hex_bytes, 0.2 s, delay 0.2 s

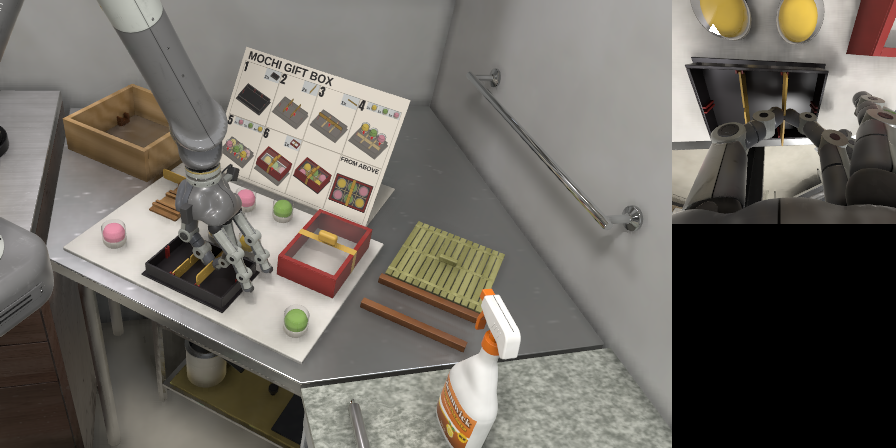R -136 780 851, 10 99 -5, 90 -11 -43, 0, tips 0 -11 175, 30 98 176, 0 9 177, -30 94 176. Camera 845, 8 62 78, 99 -12 0

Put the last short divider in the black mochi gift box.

8007FF810800800800FFF800800800800800800800800800800800800
